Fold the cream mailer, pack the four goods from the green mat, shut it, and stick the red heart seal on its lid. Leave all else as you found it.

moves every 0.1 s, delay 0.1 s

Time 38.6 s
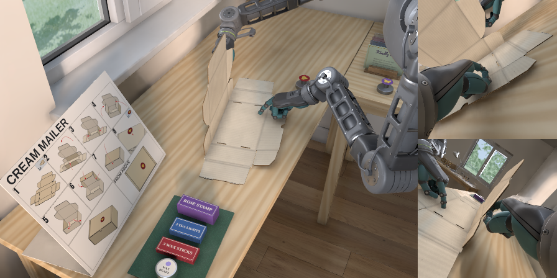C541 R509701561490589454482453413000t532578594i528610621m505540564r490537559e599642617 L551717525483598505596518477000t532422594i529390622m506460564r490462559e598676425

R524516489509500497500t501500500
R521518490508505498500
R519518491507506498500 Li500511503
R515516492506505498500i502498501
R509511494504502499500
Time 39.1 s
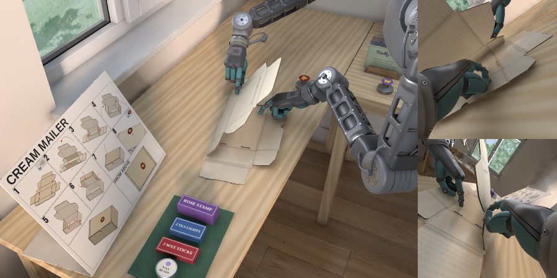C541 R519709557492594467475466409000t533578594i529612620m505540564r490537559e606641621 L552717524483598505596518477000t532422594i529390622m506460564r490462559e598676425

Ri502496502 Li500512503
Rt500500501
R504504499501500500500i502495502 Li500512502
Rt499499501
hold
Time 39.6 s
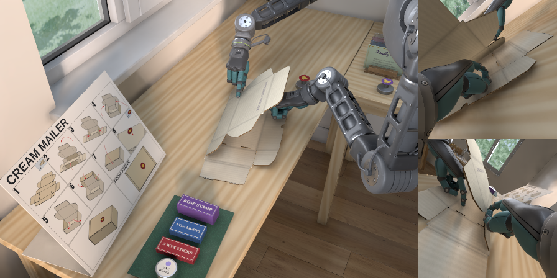C541 R519709557492594468474467409000t533579594i529613620m505540564r490537559e606641621 L551717525483598505596518477000t532422594i529391621m506460564r490462559e598676425

R502504500i502494502 Li500514503
R494499509503499499500t500498502
R485494520506499498500i502493502 Li500513504
R481493529510500498500i501493502
R483497532513500497500t500501500e483485503 Li499513504
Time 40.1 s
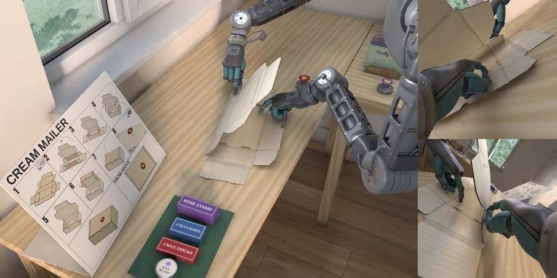C541 R514707564494597475473474407000t532577595i530607622m505540564r490537559e602639621 L551717524483598505596518477000t532422594i529391621m506460564r490462559e598676425

R491504531514501496500 Li499514504
R497509529514503496500i500499501
R505511523512503496500
R511510514510501497500i499504499 Li499513504
R519502500505502498500i499502499
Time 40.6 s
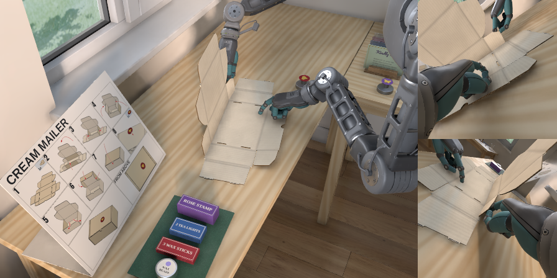C541 R512711577499600496469496405000t532578595i530606623m505540564r490537559e599634622 L551717524483598505596518477000t532422594i529391621m506460564r490462559e598676425

R526495488502505499500i499502499 Li499513505
R526490480501510500500i500503499
R521489475500514500500 Li499512504
R514490470499516500500i501504498 Li499512504
R508492468499516499500 Li500511503
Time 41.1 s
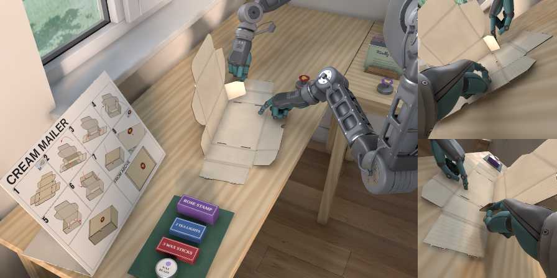C541 R523707570500600500454500411000t532578595i528609622m505540564r490537559e607630628 L552717525483598505596518477000t532422594i528390622m506460564r490462559e598676425

R502497468500516499500e496500499
R497501471500515500500i501503499
R494504475499514500500
R492507480499513500500
R489508486500508500500 L504507498
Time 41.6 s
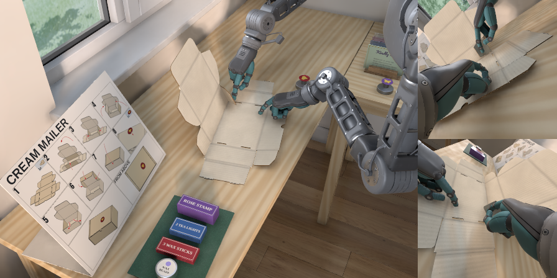C541 R523707555501600499432500426000t532578595i529611621m505540564r490537559e606631627 L552717525483598505596518477000t532422594i529390621m506460564r490462559e598676425

R488507492500503500500
R492504497i501500500
R499501501
R509496507500497500500 Li499512503
R516492513500494500500i499499500
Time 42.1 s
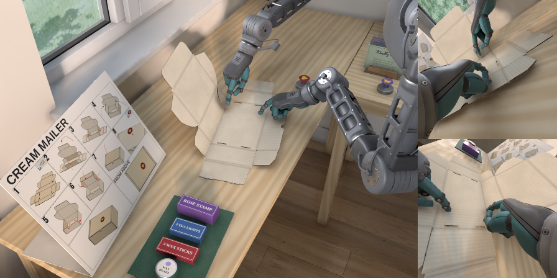C541 R519709552500600499429499430000t532578595i530611621m505540564r490537559e603635624 L552717524483598505596518477000t532422594i529390621m506460564r490462559e598676425

R517491522500489500500
R512494528500485500500i499499501
R505498529500484500500 Li500512504
R503499525500487499500 L503506498
R512487511502497498500 L501501498
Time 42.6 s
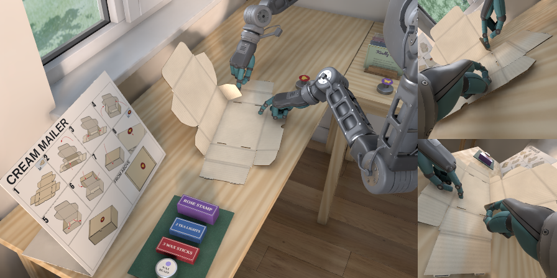C541 R524706566501600499448499415000t532578595i529610622m505540564r490537559e608628629 L552717524483598505596518477000t532422594i529390621m506460564r490462559e598676425

R522473496505508497500 L498495499
R521469480506513495500 L498489501
R511474467506513495500 L498485499i499508502
R494484455505509496500 L502481491499500500500i500498499
R483496450504506496500e458519478 L510481481500500501500i500492498
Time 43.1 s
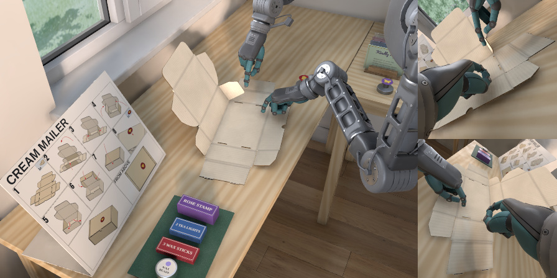C541 R531693555508599508435511425000t532578595i529610622m505540564r490537559e607625630 L551711523485599503596516476000t532422594i528402625m506460564r490462559e598676425

R481509458503502497500 L520488471501501502500i500490497
R486518470502498499500 L526496464501501503500i500492498e511491459
R491523482500496500500 L530501461500501503500e512487455
R492524487499495500500 L529501461500501503500i500498499e513484455
R492524490499494501500 L528501461501501503500e513482456
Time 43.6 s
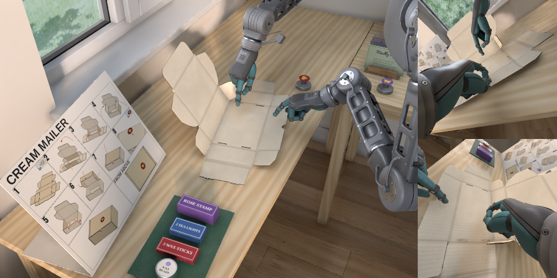C541 R524700541510599511436515424000t532578595i529610622m505540564r490537559e594632621 L563708508481598505595520475000t532422594i529390622m506460564r490462559e603673410

R492524490499495501500 L526502463501501504500e511481459
R494522493500496501500 L520510472501501505500
R497519496500497501500 L514517485502500507500
R500517501 L508521495502500507500
R503514504500499500500 L505520499502500506500
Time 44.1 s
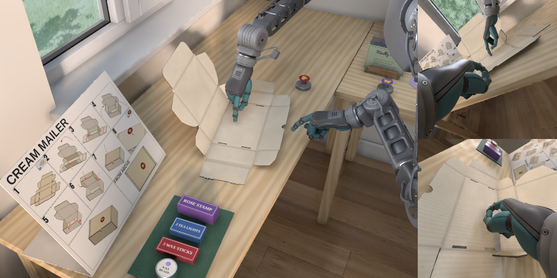C541 R521711537508599510442512419000t532578595i530610622m505540564r490537559e590638615 L573714494470595508592531475000t532422594i529390621m506460564r490462559e609664392

R504513505i499501499 L502513499501500504500
Ri498498500
Ri498497501
Ri497497501
hold
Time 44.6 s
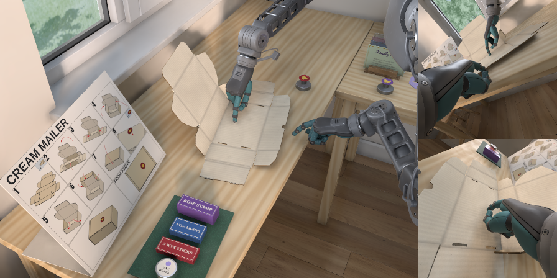C541 R521712538506600507443509418000t532578595i530613620m505540564r490537559e592638616 L573717494467594509591534475000t532422594i529390621m506460564r490462559e609664392

Ri497497502
Ri497497502 L500500499
Ri497496502
Ri497494503
Ri496493503
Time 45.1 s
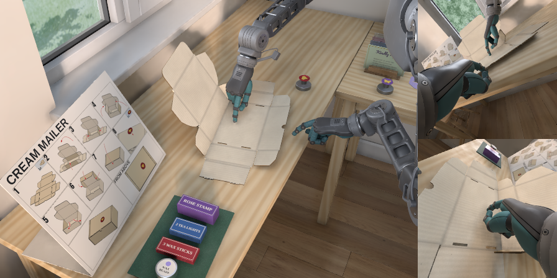C541 R521712538506600506443509418000t532578595i530613620m505540564r490537559e592638616 L573717494467594509591534475000t532422594i529390621m506460564r490462559e609664392

Ri496493503
hold
Ri496492503 L496503500
L490508500
L486509501
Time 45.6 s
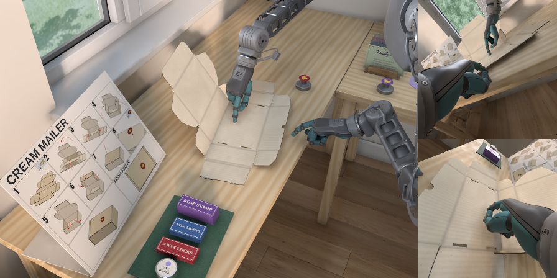C541 R521712537506600506443509418000t532578595i529612621m505540564r490537559e592638616 L571718494467594509591534475000t532422594i529390621m506460564r490462559e609665393

Ri497491503 L486505502
L488501503
L491499503
Ri496491503 L495498502
L498495500
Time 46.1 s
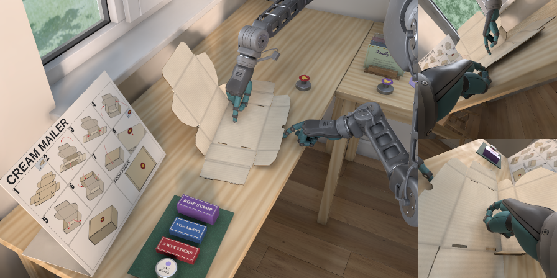C541 R521712537506600506443508418000t532578595i529611621m505540564r490537559e592638616 L566719495467594509591534475000t532422594i528392622m506460564r490462559e607666394

L498492500
Ri497490503 L497489500500501501500i501498499e495499498
L495485501500501502500i501497499e494499498
L491482502501500503500e494499500
Ri497490503 L488479504501499501500
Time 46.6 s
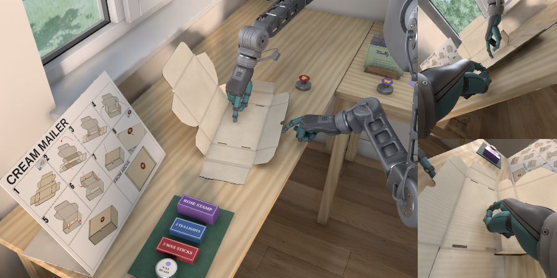C541 R521712537506600506443508418000t532578595i529610621m505540564r490537559e592638616 L564713496465593509590536474000t532422594i529394622m506460564r490462559e605665393

L484476506499500497500i500494498
L477477507498500493500
L472483508497500488500i500492497
L471489509496499486500i500491497
Ri498489504 L472492509496500486500i500490496e477507520
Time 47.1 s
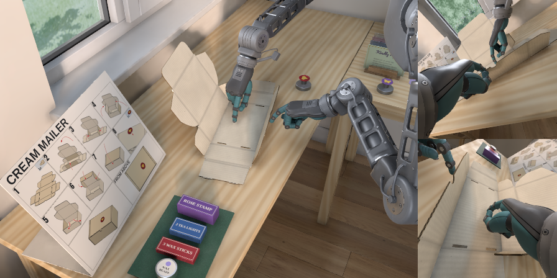C541 R521712537506600506443508418000t532578595i528611621m505540564r490537559e592638616 L553704499480598505594521473000t532422594i528393622m506460564r490462559e598667398

L475495508496500486500e476506520
L476499506496500486500i502492497
L479504506496500488500i502492497
Ri498488504 L482509505
L487509504i501493497
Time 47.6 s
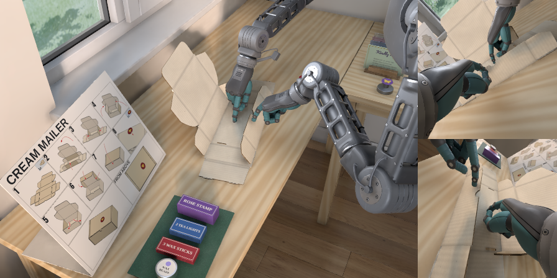C541 R521712537506600506443508418000t532578595i529611621m505540564r490537559e592638616 L543704502500600500596500472000t532422594i529389621m506460564r490462559e589669406

L493506501i501493496
hold
L498504500i502491496
Li502491497
Ri498488503 L504500497
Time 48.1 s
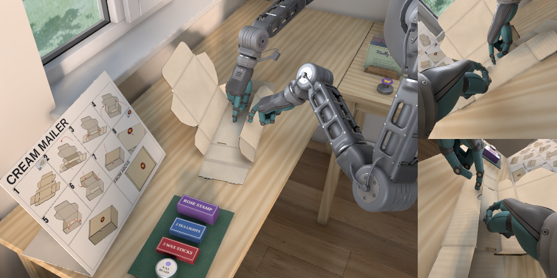C541 R521712537506600506443508419000t532578595i528610621m505540564r490537559e592638616 L541705502499600500596501472000t532422594i528392622m506460564r490462559e588670407

L512493493i502490496
L518491484500503500500i501491495
L521495473501511503500i500494497
Ri497487504 L519506461503519506500i499498499e512464435
L515516453506524508500i499500500e520448424
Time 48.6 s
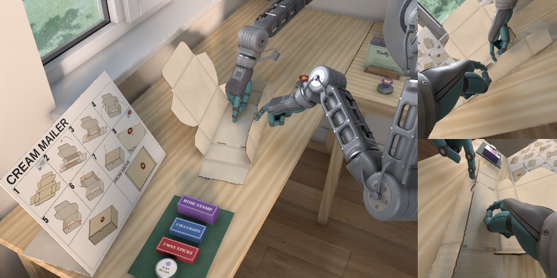C541 R521712537506600506443509418000t532578595i529611621m505540564r490537559e592638616 L548702494496600502593504462000t532422594i531382618m506460564r490462559e591666398

L509518453505527506500i499502501e512440431
Ri497487504 L500511460498527498500i499504502e487444452
L490503467491525493500i499506503
L485501470490524493500i499506502
L485504469492525494500
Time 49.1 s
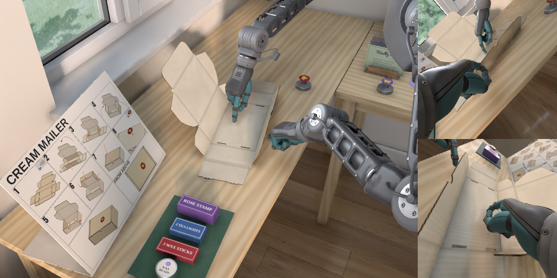C541 R521712537506600506443508419000t532578595i529610621m505540564r490537559e592638616 L548707473497600502566503425000t532422594i529387620m506460564r490462559e590640369

L483507469494525495500
L479509473498524497500
L474511480502522499500
R505510504 L471511487504518501500
L472505496503511501500
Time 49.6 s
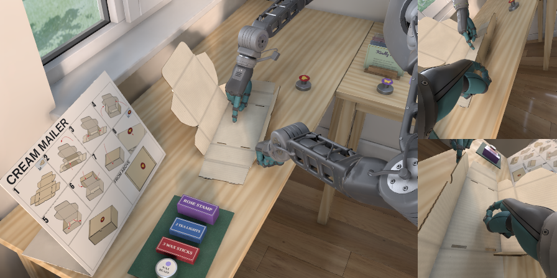C541 R521712537506600506443508418000t532578595i529610621m505540564r490537559e592638616 L535712459500600498527498404000t532422594i529390621m506460564r490462559e578624365

L473499503501508500500
L472495509500509500500i500501501
L472492516500511500500
L477490522500511500500
L483490527500511500500i500498500
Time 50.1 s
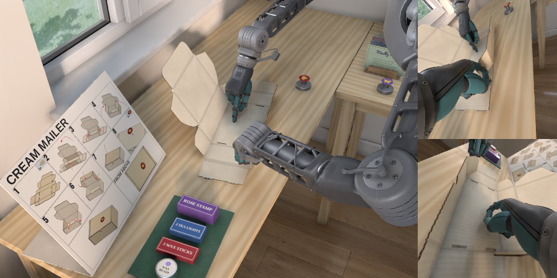C541 R521712537506600506443508419000t532578595i529610621m505540564r490537559e592638616 L522710463500600499511499401000t532422594i529392622m506460564r490462559e571628370

L491492529500512500500i500497499
L498495530500512500500
L504499529500511500500i499499499
L508503526500510499500i499497499
L512505521500510499500i500496498
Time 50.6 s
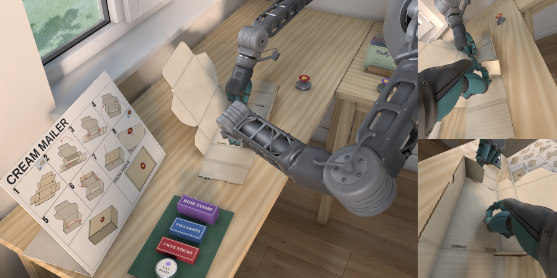C541 R521712537506600506443508418000t532578595i529610621m505540564r490537559e592638616 L519707479500600499489500401000t532422594i528392622m506460564r490462559e561637383

L514506515500508500500
L515507510
L514506506i501498499
L509504503
L501500499
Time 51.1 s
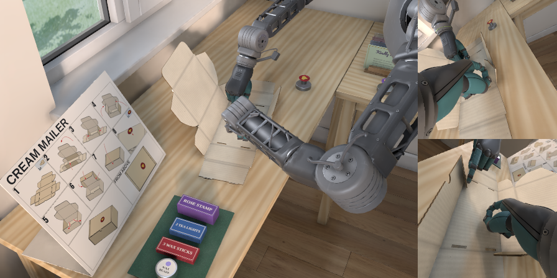C541 R521712537506600506443508418000t532578595i529610621m505540564r490537559e592638616 L525710484500600500482500402000t532422594i528389621m506460564r490462559e560640386

L490495493500498500500
L483492486500494500500
Ri497487504 L484493478500491500500i501501501
L490497471500488500500
L499504463500485500500i500502501
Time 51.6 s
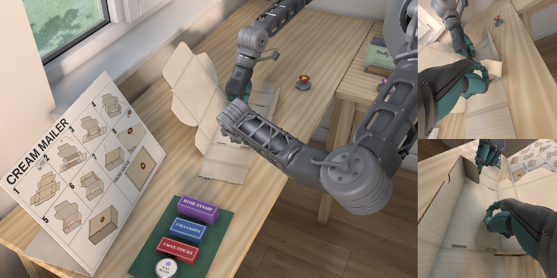C541 R521712537506600506443508418000t532578595i529610621m505540564r490537559e592638616 L518707475500600500494500400000t532422594i529389621m506460564r490462559e563636380

L496508460500489500500
L477509465500501500500
L457507477500511500500
L446504488500513500500
L445502496500511500500e468510534
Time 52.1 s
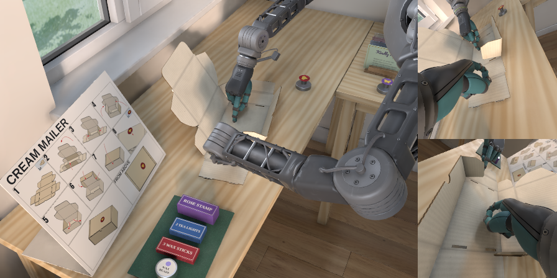C541 R521712537506600506443508418000t532578595i529610621m505540564r490537559e592638616 L504711460500600500491500400000t532422594i529390621m506460564r490462559e562635380

L444501503500509500500
L444501509499508500500
L448502517499507500500
L460502524499506500500
L484502532
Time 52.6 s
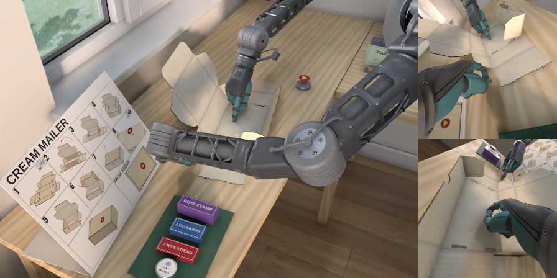C541 R521712537506600506443508418000t532578595i529610622m505540564r490537559e592638616 L476711466501600500477500403000t532422594i529390621m506460564r490462559e544638406

L503503531
L508503517
Ri497488504 L504502505
hold
hold
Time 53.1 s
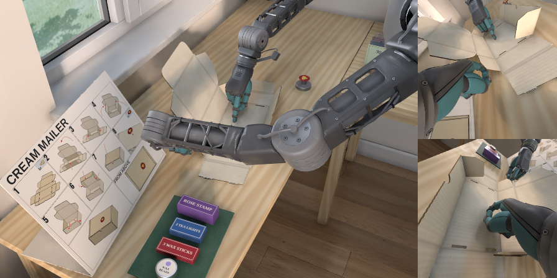C541 R521712537506600506443508418000t532578595i529610622m505540564r490537559e592638616 L477712474500600499476499403000t532422594i529390621m506460564r490462559e542639411

Ri497489503
hold
L501501500
hold
hold
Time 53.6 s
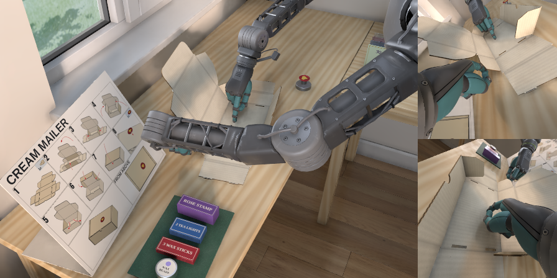C541 R521712537506600506443508418000t532578595i529610621m505540564r490537559e592638616 L477712474500600499476499403000t532422594i529390621m506460564r490462559e542639411

Ri498488503 L502501500
hold
hold
L507504498501501500500
L514507496502501500500
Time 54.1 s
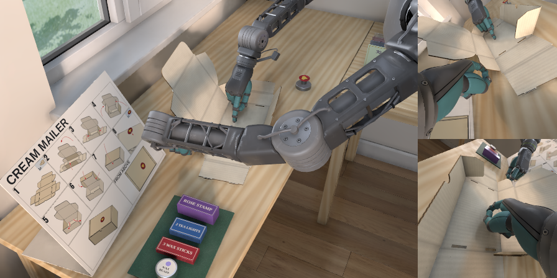C541 R521712537506600506443508418000t532578595i529610621m505540564r490537559e592638616 L477712474500600499476500403000t532422594i529390621m506460564r490462559e542639411

L519506493e509502481
L520501492e510499478
L524495493501499500500e513498473
Ri497488504 L530492496501496500500e517498469
L532490502500491500500e518496468
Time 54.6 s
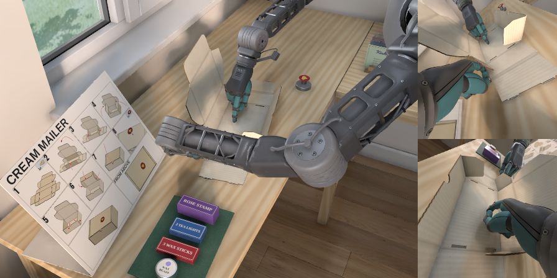C541 R521712537506600506443509419000t532578595i529610621m505540564r490537559e592638616 L487712471500600501477501403000t532422594i528390621m506460564r490462559e548640401

L532489508500487499500e517495472
L528489516501484499500e513496479
L525492522501484499500
L520496526500484499500
L515501527500484500500i501498499
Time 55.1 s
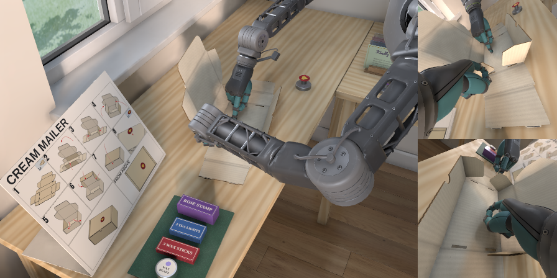C541 R521712537506600506443508418000t532578595i529610621m505540564r490537559e592638616 L502707479500600501505501400000t532422594i528391622m506460564r490462559e556638388

L509504525501486500500
L505507523501487500500
L499508518500491500500i501497499
L495508515
L495506508
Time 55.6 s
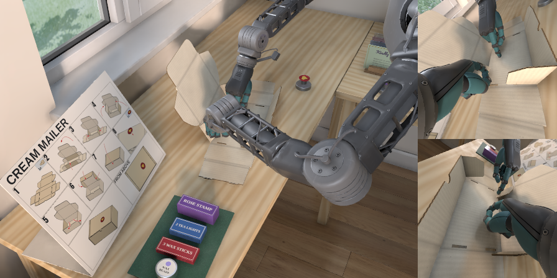C541 R521712537506600506443508418000t532578595i529610621m505540564r490537559e592638616 L503710490500600501524501403000t532422594i529390621m506460564r490462559e556641391

L499502503
L504497492500502500500
L507492483500506500500
L503491474500510500500i499500500
L496492471500515500500
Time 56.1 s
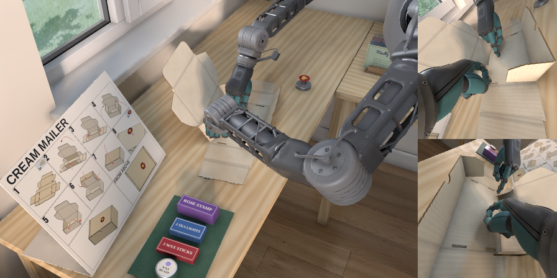C541 R521712537506600506443508418000t532578595i529610621m505540564r490537559e592638616 L504709487500600501518501402000t532422594i530389621m506460564r490462559e555641391

L489497472500516500500
L487500477500514500500i500501500
R503504502 L500492484498505499500
R502496500 L516478490495495499500
R506483503503502498500i498488503 L526471499493489499500
